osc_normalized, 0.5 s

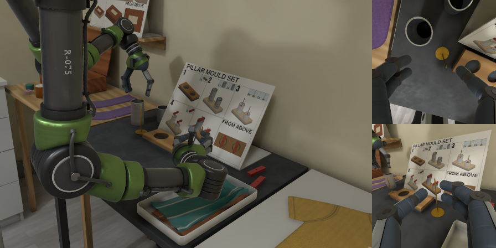R 486 -70 955, 79 61 1, 61 -79 0, 20, tips 0 -19 145, 12 18 147, -12 18 146. L 575 371 964, 1 0 -100, 38 -93 0, 71, tips 0 45 145, 12 -44 147, -12 -44 146. Base. Camera -173 -765 1394, 61 69 -39, 76 -65 5

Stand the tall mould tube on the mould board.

[0.030, 0.012, -0.015, -0.002, 0.010, 0.000, 0.68, 0.000, 0.000, 0.000, 0.000, 0.000, 0.000, 0.000, 0.000, 0.000, 0.031, 0.012, -0.023, -0.002, 0.010, 0.000, -0.14, 0.000, 0.000, 0.000, 0.000, 0.000, 0.000, 0.000, 0.000, 0.000, 0.350, 0.058, 0.111]
